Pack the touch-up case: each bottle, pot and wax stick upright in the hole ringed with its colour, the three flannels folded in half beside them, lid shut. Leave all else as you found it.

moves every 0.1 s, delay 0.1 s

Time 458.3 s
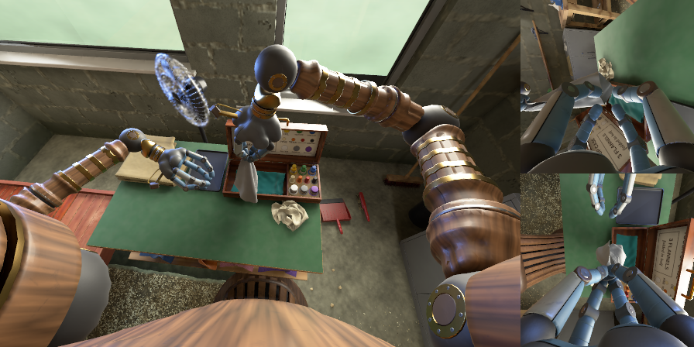C557 R491624346476597502574517565000t500492680i510500681m500512684r490502683e605591340 L449668350582550471443560444034t500527678i527500678m500473678r474500678e345614279

L517496511499510498500t500496498i493500497m500507497r506500497
L517498508500511498500t500501500i499500500m500499500r500501500
L517499506500511498500t500497499i496500498m500504498r504500498
L517500503499511498500t500502502i502500502m500497502r497500502e519499534
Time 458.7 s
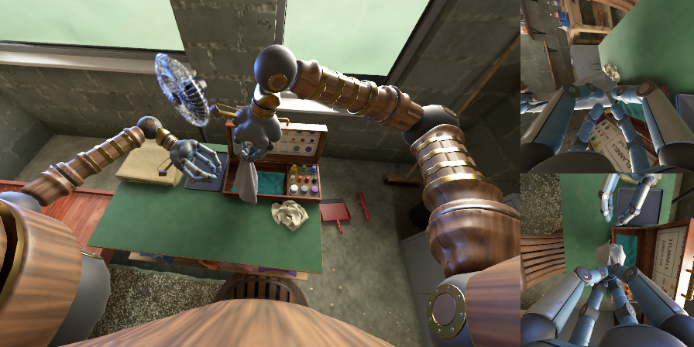C557 R490625346476597502574517565000t500492680i510500681m500512684r490502683e605591340 L456666354577547457436562454028t500524677i522500677m500477676r477500676e351615295

L518500501499510498500t500499500i498500500m500501500r502500500e518499530
L517502496500506498500t500493497i489500495m500510496r510500495e513503518
L516506491500502499500t500501500i501500501m500498501r498500501
L515508488t500497499i496500498m500504498r504500498
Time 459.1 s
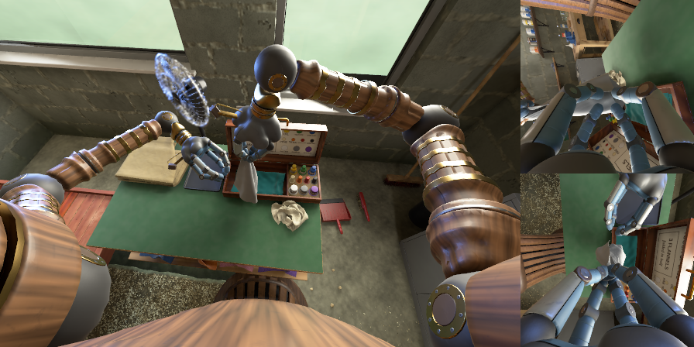C557 R490624345476597502574517565000t500492680i510500681m500512684r490502683e604591340 L463667354571544446432563462026t500523677i521500677m500477677r479500676e358615306

L514509488t500504503i508500504m500495504r493500504
L513509489t500499500i499500500m500501500r501500500
L512508490t500496498i494500497m500507497r506500497
L511506492t500501500i503500501m500498501r497500501
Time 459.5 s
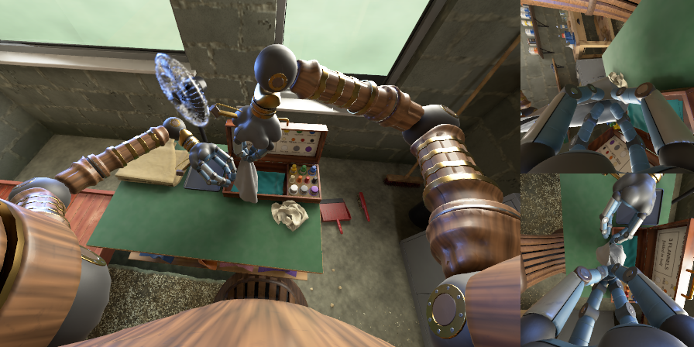C557 R490624345476597502574517565000t500492680i510500681m500512684r490502683e605591340 L470671350571544445432563462027t500523678i521500677m500477678r478500677e360619305

L510505493t500503501
L508504493t500504502e502501502
L505503494r497500502
L502501497
